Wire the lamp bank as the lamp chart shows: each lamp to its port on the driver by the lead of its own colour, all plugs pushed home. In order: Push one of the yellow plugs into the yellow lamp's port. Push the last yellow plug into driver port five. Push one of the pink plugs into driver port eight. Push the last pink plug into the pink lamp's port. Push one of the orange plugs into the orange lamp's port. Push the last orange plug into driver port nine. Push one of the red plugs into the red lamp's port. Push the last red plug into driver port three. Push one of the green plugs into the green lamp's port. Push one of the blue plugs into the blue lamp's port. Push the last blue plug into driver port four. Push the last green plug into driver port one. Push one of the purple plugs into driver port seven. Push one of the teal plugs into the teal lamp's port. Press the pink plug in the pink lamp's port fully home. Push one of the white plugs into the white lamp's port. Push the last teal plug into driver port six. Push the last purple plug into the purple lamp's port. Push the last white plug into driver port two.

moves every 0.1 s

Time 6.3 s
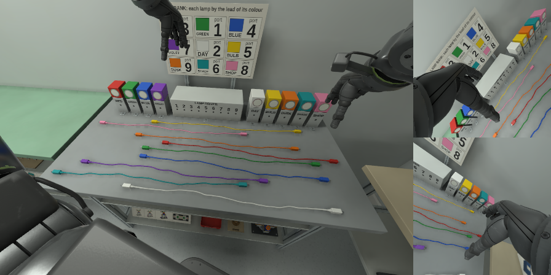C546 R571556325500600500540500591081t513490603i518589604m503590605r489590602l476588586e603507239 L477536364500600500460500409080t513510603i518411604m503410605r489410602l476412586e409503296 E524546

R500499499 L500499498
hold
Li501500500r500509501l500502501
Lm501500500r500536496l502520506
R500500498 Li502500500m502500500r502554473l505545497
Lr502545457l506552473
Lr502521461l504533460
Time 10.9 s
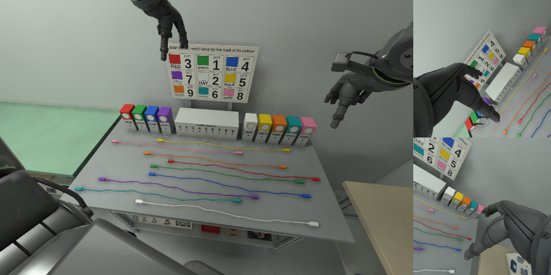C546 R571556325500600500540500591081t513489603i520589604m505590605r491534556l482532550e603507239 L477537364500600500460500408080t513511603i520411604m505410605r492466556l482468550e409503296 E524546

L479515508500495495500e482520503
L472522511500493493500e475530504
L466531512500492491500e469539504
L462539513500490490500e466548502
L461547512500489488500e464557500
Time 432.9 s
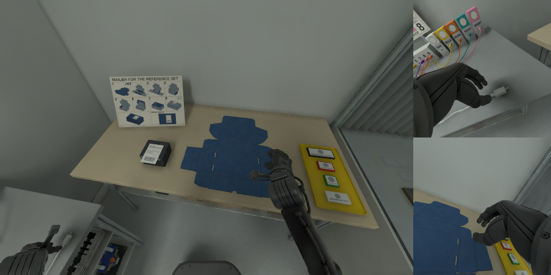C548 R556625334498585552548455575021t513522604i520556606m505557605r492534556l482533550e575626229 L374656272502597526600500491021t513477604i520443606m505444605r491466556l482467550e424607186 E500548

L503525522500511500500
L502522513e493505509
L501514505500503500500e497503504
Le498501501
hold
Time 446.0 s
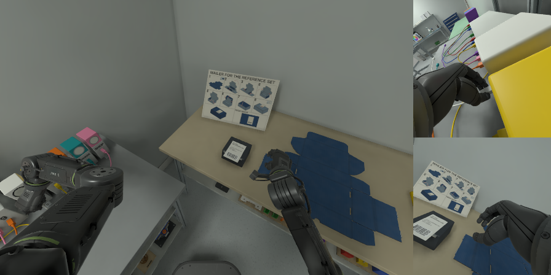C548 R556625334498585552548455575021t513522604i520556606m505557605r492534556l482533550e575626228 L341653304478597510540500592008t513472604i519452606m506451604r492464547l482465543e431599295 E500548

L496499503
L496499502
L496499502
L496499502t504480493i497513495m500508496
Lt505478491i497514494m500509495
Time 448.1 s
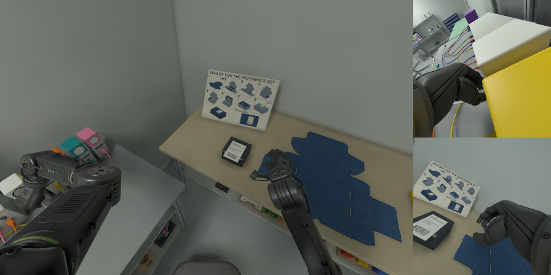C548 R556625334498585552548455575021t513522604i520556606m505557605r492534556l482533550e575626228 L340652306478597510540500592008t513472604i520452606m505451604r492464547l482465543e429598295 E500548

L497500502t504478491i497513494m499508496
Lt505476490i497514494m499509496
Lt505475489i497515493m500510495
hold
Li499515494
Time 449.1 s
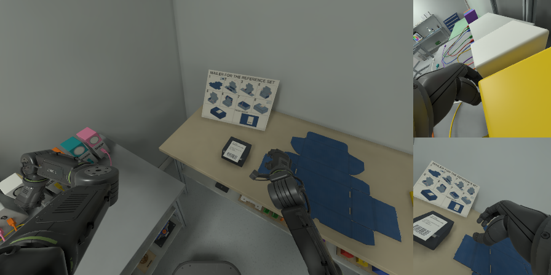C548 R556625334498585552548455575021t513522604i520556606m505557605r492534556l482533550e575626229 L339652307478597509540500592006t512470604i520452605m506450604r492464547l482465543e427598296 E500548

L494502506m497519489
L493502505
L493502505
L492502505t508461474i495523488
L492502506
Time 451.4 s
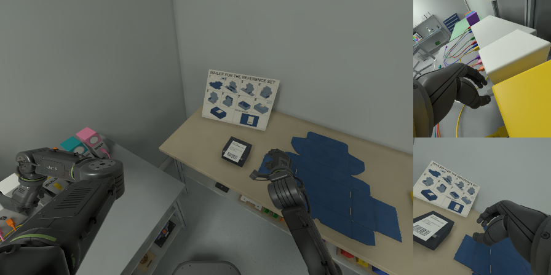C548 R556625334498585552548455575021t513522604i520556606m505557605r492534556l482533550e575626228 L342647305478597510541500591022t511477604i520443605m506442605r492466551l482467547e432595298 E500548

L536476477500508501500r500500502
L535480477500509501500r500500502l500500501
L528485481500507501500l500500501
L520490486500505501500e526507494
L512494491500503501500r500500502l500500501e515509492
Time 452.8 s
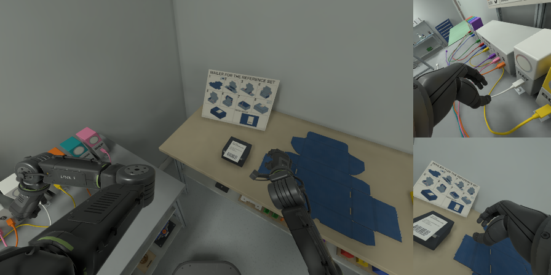C548 R556625334498585552548455575021t513522604i520556606m505557605r492534556l482533550e575626228 L355640297478597514551500586021t512477604i520444605m506444605r492466555l482467550e452599296 E500548

hold
hold
hold
Le498511491
Le495521483
Le492528476
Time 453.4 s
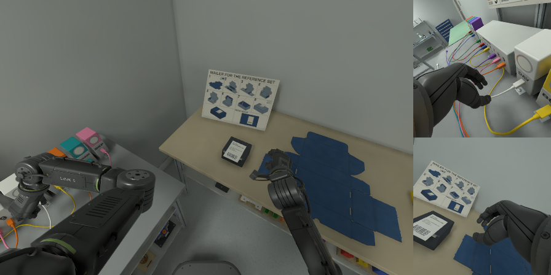C548 R556625334498585552548455576021t513522604i520556606m505557605r492534556l482533550e575625228 L355640296478597513551500586021t512477604i520444605m506444605r492466555l482467550e451602294 E500548

L501499499499502501500e493529473
L504499501498505504500e499527472
L507498503496509507500e506525471
L511496505495512510500e513525467
L514495507494515513500e515526463
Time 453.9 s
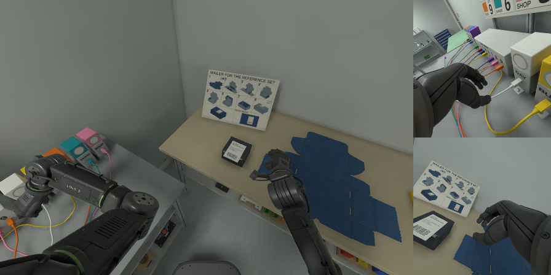C548 R556625334498585552548455575021t513522604i520556606m505557605r492534556l482533550e575626228 L357639298471595511559509580021t512477604i520444605m506444605r492466555l482467550e452613283 E500548

L515495508493517514500e512527457
L515495509493518515500e507527452
L515495510493519515500e502525449
L516496512494519514500e496523448
L517496515495519514500e491520449
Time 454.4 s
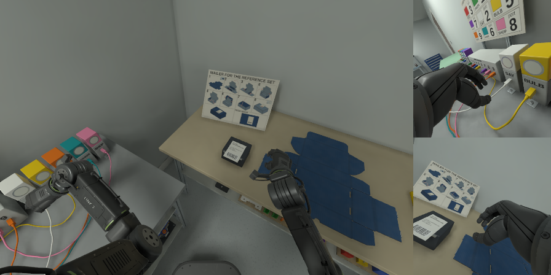C548 R556625334498585552548455575021t513522604i520556606m505557605r492534556l482533550e575626228 L363636302454588511573530561021t512477604i520444605m506444605r492466555l482467550e454624264 E500548

L519495517496520514500e486517450
L519495520497521513500e481513453
L520495522498521513500e476510456
L521495524499522512500e477506462
L523495525499522511500e484504470
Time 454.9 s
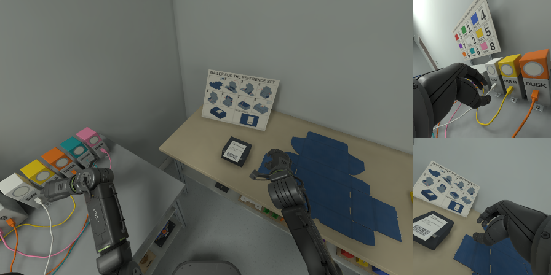C548 R556625334498585552548455575021t513522604i520556606m505557605r492534556l482533550e575626229 L371634312443579523580547537021t512477604i520444605m506444605r492466555l482467550e447629245 E500548

L525495526500523510500e491502476
L527494526500523509500e494501479
L529493526500524507500
L531493526500524506500e490500482
L533493525500525504500e478499481
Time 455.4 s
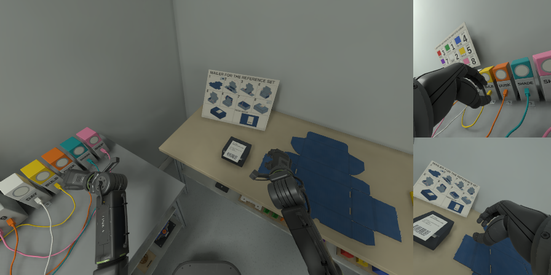C548 R556625334498585552548455575021t513522604i520556606m505557605r492534556l482533550e575626229 L383632323445573540582556509021t512477604i520444605m506444605r492466555l482467550e444630236 E500548

L535493524500525503500e466497481
L536493522499525502500e463496484
L538493520499525501500e464494487
L539493517498525500500e472495489
L541493515497525500500e478495491
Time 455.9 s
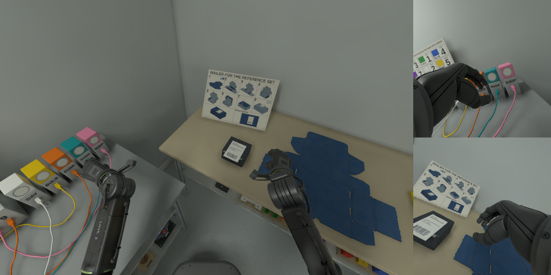C548 R556625334498585552548455575021t513522604i520556606m505557605r492534556l482533550e575626229 L399630333461573555579558480021t512477604i520444605m506444605r492466555l482467550e431628230 E500548

L543492511496525500500e482495492
L544492508495525499500
L545492504494524499500
L545492501493524499500
L546492499493524498500e482495498
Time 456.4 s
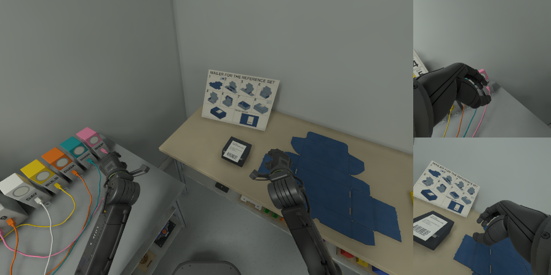C548 R556625334498585552548455575021t513522604i520556606m505557605r492534556l482533550e575626229 L418628335481579559568554450021t512477604i520444605m506444605r492466555l482467550e425627227 E500548

L546492498493524498500e480494501
L546492498493523498500e481494505
L543493498493521498500
L535493498494518499500
L524495498496513499500
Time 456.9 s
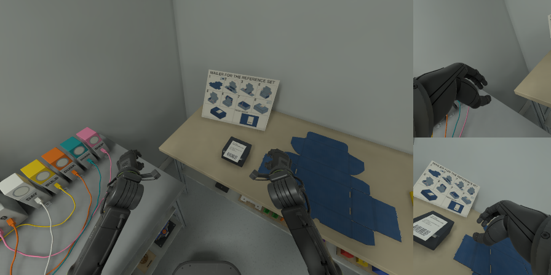C548 R556625334498585552548455575021t513522604i520556606m505557605r492534556l482533550e575626229 L436626334500585553551546427021t512477604i520444605m506444605r492466555l482467550e419625228 E500548

L513496499
hold
hold
L500498500500501500500
hold
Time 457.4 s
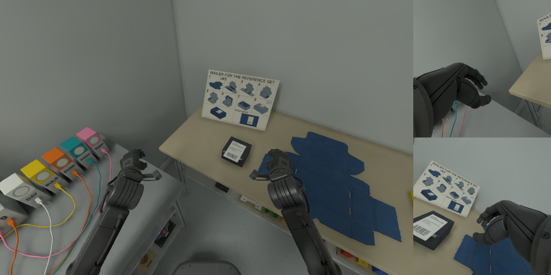C548 R556625334498585552548455575021t513522604i520556606m505557605r492534556l482533550e575626229 L439625334503585552547545424021t512477604i520444605m506444605r492466555l482467550e418624229 E500548

hold
L500499499
B498502505
B493507517
B488513531
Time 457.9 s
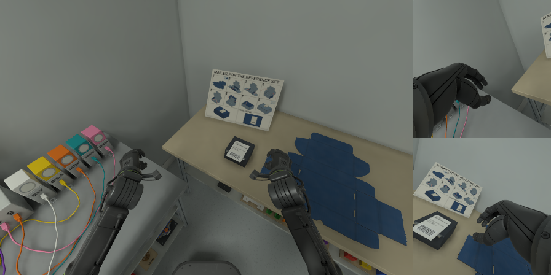C548 R555625334498585552548455576021t513522604i520556606m505557605r492534556l482533550e574625227 L438625334502586552547545424021t512477604i520444605m506444605r492466555l482467550e417624230 E500548

B482518544
B477522555
B473526564
B471528571
B469529575
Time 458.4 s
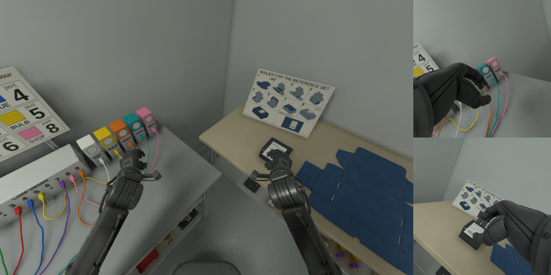C548 R556625334498585552548455575021t513522604i520556606m505557605r492534556l482533550e577626227 L439625334503585552547545424021t512477604i520444605m506444605r492466555l482467550e420624232 E500548

B468529576
B469529574
B471528570
B474525563
B478521553
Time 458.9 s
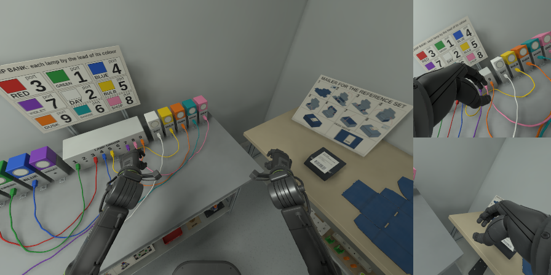C548 R556625334498585552548455575021t513522604i520556606m505557605r492534556l482533550e577626229 L439625335503585552547545424021t512477604i520444605m506444605r492466555l482467550e420624232 E500548

B483516541
B489511528
B495506515
B498504509
B498508514
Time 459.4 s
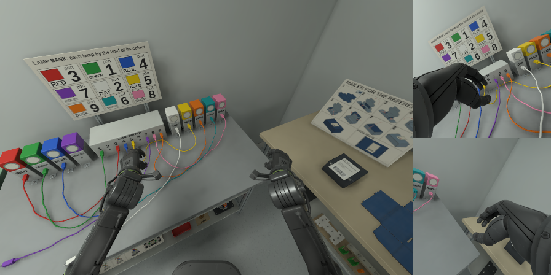C548 R556625334498585552548455575021t513522604i520556606m505557605r492534556l482533550e575626228 L439625334503585552547545424021t512477604i520444605m506444605r492466555l482467550e417624230 E500548

B497516528
B496524542
B494531554
B492536563
B491540570
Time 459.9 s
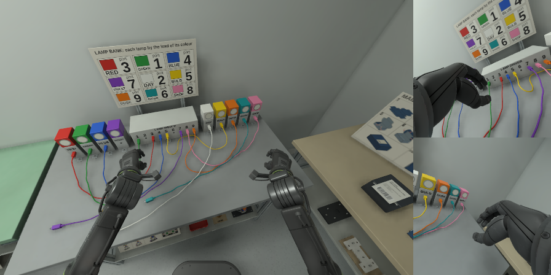C548 R556625334498585552548455576021t513522604i520556606m505557605r492534556l482533550e577626226 L439625334503585552547545424021t512477604i520444605m506444605r492466555l482467550e420624231 E500548

B491542574
B490542576
B490541575
B491540571
B492536564
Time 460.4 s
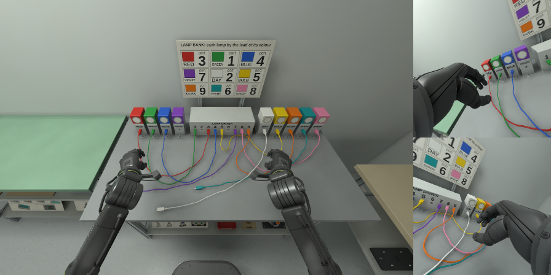C548 R556625334498585552548455575021t513522604i520556606m505557605r492534556l482533550e578626227 L439625334503585552547545424021t512477604i520444605m506444605r492466555l482467550e420624231 E500548

B493531555
B495524544
B497517531
B498509516
B500505508
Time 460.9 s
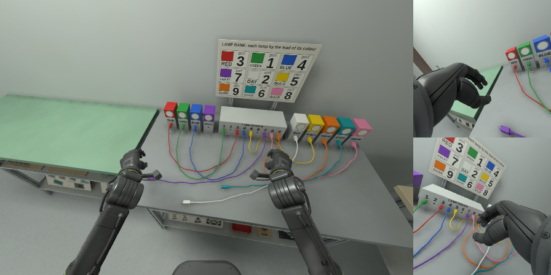C548 R557625334498585552548455575021t513522604i520556606m505557605r492534556l482533550e576626229 L439625335503585552547545424021t512477604i520444605m506444605r492466555l482467550e419624230 E500548

B503507513
B506513526
B509521540
B511528552
B513533561
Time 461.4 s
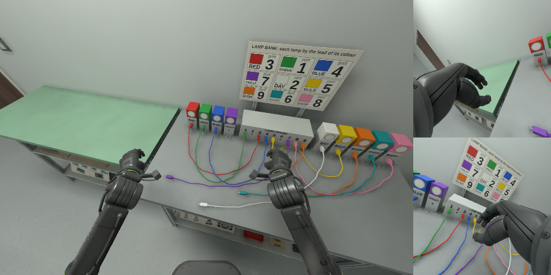C548 R555625334498585552548455576021t513522604i520556606m505557605r492534556l482533550e576626226 L438625334503585552547545424021t512477604i520444605m506444605r492466555l482467550e419624230 E500548

B514537569
B515539574
B515540576
B514540575
B514538571
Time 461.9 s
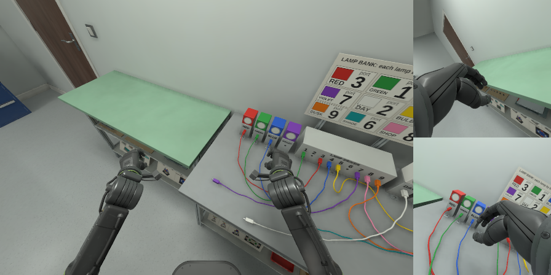C548 R556625334498585552548455576021t513522604i520556606m505557605r492534556l482533550e577626225 L439625334503585552547545424021t512477604i520444605m506444605r492466555l482467550e420624230 E500548

B513534564
B511529555
B509523544
B507516531
B504509517
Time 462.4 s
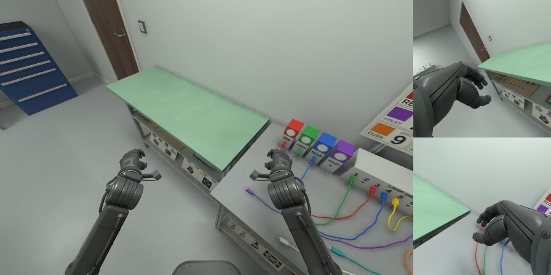C548 R556625334498585552548455575021t513522604i520556606m505557605r492534556l482533550e577626227 L439625334503585552547545424021t512477604i520444605m506444605r492466555l482467550e419624229 E500548

hold
hold
hold
hold
hold
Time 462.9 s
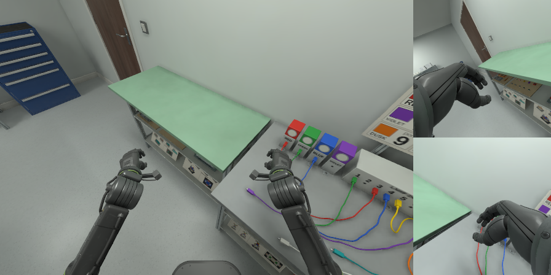C548 R556625334498585552548455575021t513522604i520556606m505557605r492534556l482533550e575626229 L439625335503585552547545424021t512477604i520444605m506444605r492466555l482467550e417624229 E500548

hold
hold
hold
R511502490499500501500
R522505480497500502500
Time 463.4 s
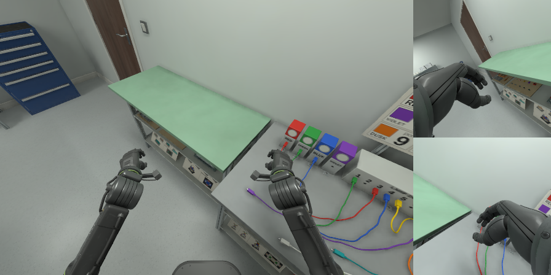C548 R558625333498586551548456576021t513522604i520556606m505557605r492534556l482533550e575625228 L439625334503585552547545424021t512477604i520444605m506444605r492466555l482467550e418624229 E500548

R536508468494500503500
R545510460493500504500
R550511455492500504500
R552512453492500504500e540457447
R551512452491500504500e536451447
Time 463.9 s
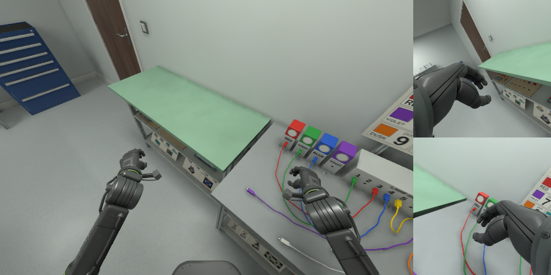C548 R576630316492590543550467580021t513522604i520556606m505557605r492534556l482533550e589614210 L439625335503585552547545424021t512477604i520444605m506444605r492466555l482467550e417624229 E500548

R550512452491500504500e530446448
R549512450491500504500e522443450
R548513449491500504500
R547513447491500503500e503450455
R545513446491501503500e493457459
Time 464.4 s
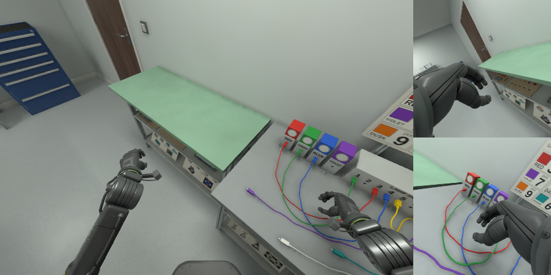C548 R596636295486594531551480584021t513522604i520556606m505557605r492534556l482533550e598591189 L439625335503585552547545424021t512477604i520444605m506444605r492466555l482467550e417624229 E500548

R544513444492501503500e479470461
R542512443492501504500e468484465
R541513442492501504500e460498470
R539513443492500504500e462504477
R536517446492500504500e469506485
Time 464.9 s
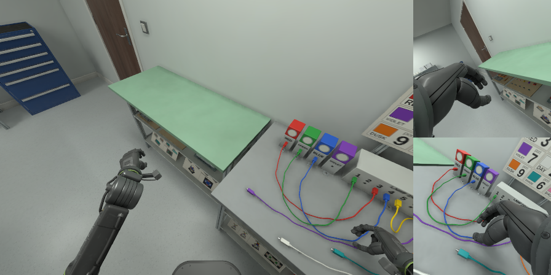C548 R613641271481596520553493585021t513522604i520556606m505557605r492534556l482533550e587584175 L439625335503585552547545424021t512477604i520444605m506444605r492466555l482467550e417624230 E500548

R532520453493500503500e475511493
R523523466495500502500e479519500
R513523480e481524505
R505519492498500501500e485523507
R501513497e489518507
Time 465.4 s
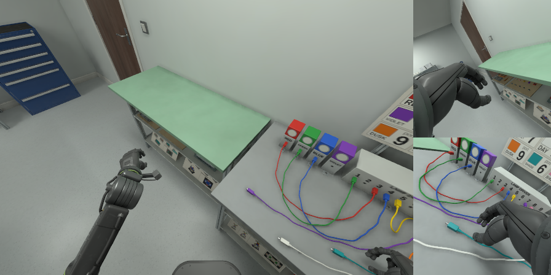C548 R621650260478596514553500585021t513522604i520556606m505557605r492534556l482533550e578591175 L439625335503585552547545424021t512477604i520444605m506444605r492466555l482467550e417624230 E500548

Re493512505
R499503500
hold
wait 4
R500499501
hold
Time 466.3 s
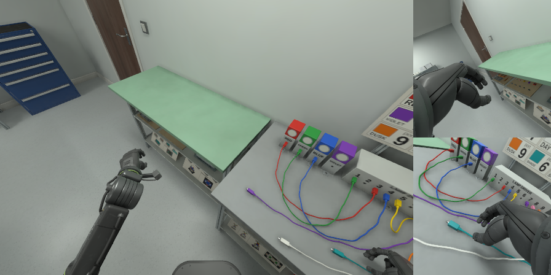C548 R620652260478596514553500585021t513522604i520556606m505557605r492534556l482533550e576594176 L439625335503585552547545424021t512477604i520444605m506444605r492466555l482467550e417624230 E500548

hold
hold
R490505506e490511504
R480512511
R471520517500501499500
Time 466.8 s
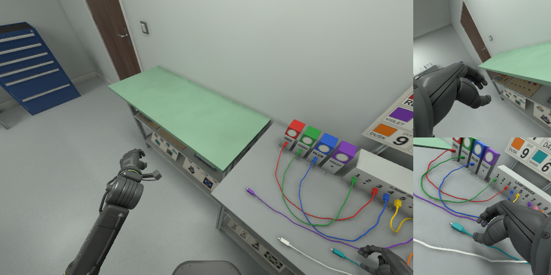C548 R617654262478596514553500585021t513522604i520556606m505557605r492534556l482533550e574597177 L439625335503585552547545424021t512477604i520444605m506444605r492466555l482467550e417624230 E500548

R467525518
R474525515
R484522510
R493515504
hold
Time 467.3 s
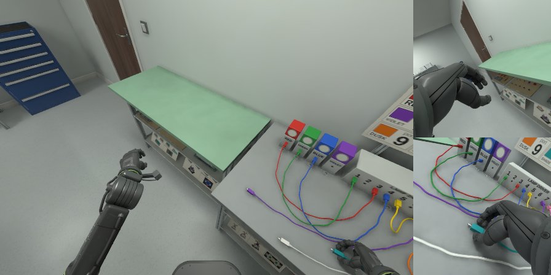C548 R609663267479597514553500585021t513522604i520556606m505557605r492534556l482533550e568604181 L439625335503585552547545424021t512477604i520444605m506444605r492466555l482467550e417624229 E500548

hold
hold
Rt500504500i500494499m500496500
hold
Ri500494500
Rt500503500i500496500m500496500
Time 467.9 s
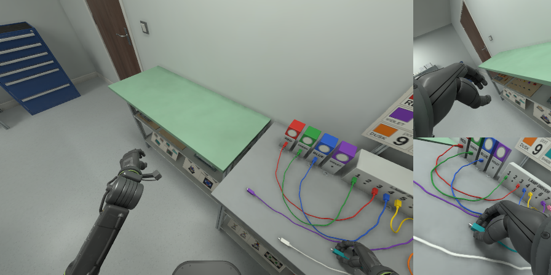C548 R609663267479597514553500585013t513526604i520551605m505553605r492534556l482533550e567604181 L439625335503585552547545424021t512477604i520444605m506444605r492466555l482467550e417624230 E500548

Rt500503500i500496500
Rt500501500i500499500m500496501
Rt500499500m500496501
Rt500501500i500499500m500500501
Rt501511497i499494498m500498498r500500499l500500499
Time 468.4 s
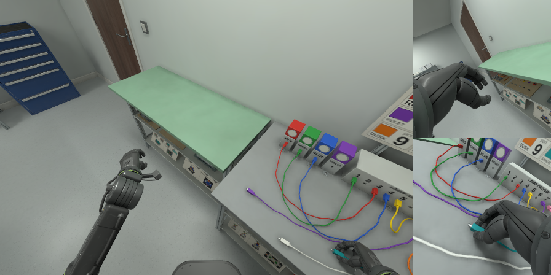C548 R609663267479597514553499585011t513525605i520549606m505549605r492534556l482533550e567604181 L439625335503585552547545424021t512477604i520444605m506444605r492466555l482467550e417624230 E500548

Rt502521492i498490496m500494496r500500497l500500498
Rt503526489i498487495m499490495l501500498
Rt503524490l501500498
Rt502516494i498491496m499493497r500500498l501501498
Rt502518493i497490496m500492497r500500498
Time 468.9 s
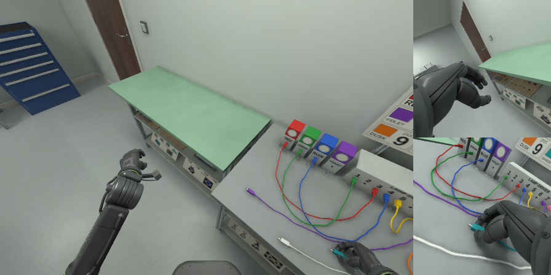C548 R609663267479597514553500585008t513528604i520548605m505549604r492534552l482534547e567604181 L439625335503585552547545424021t512477604i520444605m506444605r492466555l482467550e417624230 E500548

Rt502516494i498491496m500494497r500500498l500500498
Rr500500498l500500498
Rr500500498
hold
R500498500i498491497r500501498l500500498
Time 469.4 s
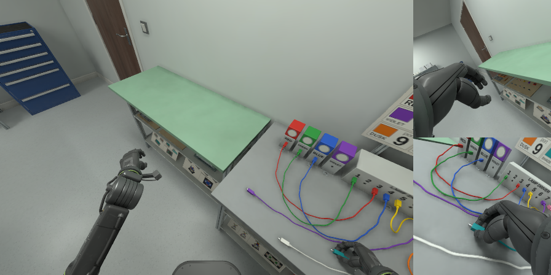C548 R609663267479597514553500585008t513528604i520548605m505549604r492534549l482534545e567604181 L439625335503585552547545424021t512477604i520444605m506444605r492466555l482467550e417624230 E500548

R500488500
R501476500500501500500
R506465502501503499500
R514461504502507499500r500501499l500501500
R526468507503512497500
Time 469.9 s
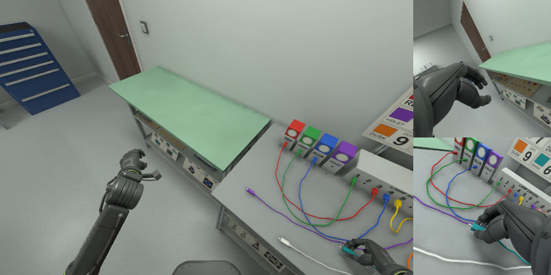C548 R612652268480597516557498582008t513528604i520549605m505550604r492535548l482535543e568602179 L439625335503585552547545424021t512477604i520444605m506444605r492466555l482467550e417624230 E500548

R537479510504517496500
R545489512504521495500t502519493i498489496m500492497
R548495513505523495500t502521491i497488495m500491496
R549498512505524495500t503523490i497487494m500490495
R547499511504524495500m499490495e508520527
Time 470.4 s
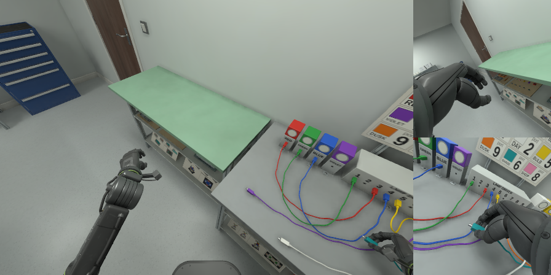C548 R631648273492596526579490561007t512529604i520548605m506549604r492536547l482535543e569610188 L439625335503585552547545424021t512477604i520444605m506444605r492466555l482467550e417624229 E500548

R547499509503524495500i498487495e512515525
R546499508503524495500e511516528
R545499507503524495500
R543499505502524496500
R540500504501525496500
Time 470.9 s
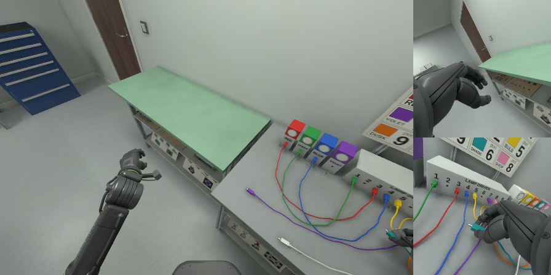C548 R650648276507595530594483531007t512529604i520548605m505550604r492536547l482535543e573617200 L439625335503585552547545424021t512477604i520444605m506444605r492466555l482467550e417624230 E500548

R538500503501525497500
R535500502500525498500
R532500501500525499500
R529500502500525500500
R525500502500525501500
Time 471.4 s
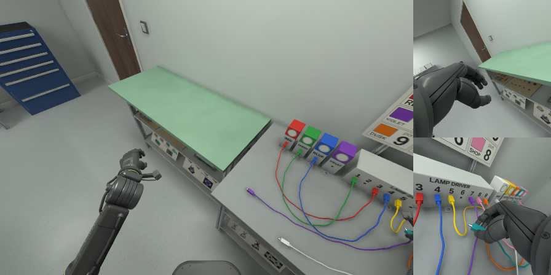C548 R664648277518595527598482497007t512529604i521548605m505550604r492536547l482535543e575624218 L439625335503585552547545424021t512477604i520444605m506444605r492466555l482467550e417624229 E500548

R522499503500525502500
R519499503500524503500
R515500505500524504500
R513500507501524505500e512497539
R509500510502524506500e512495540
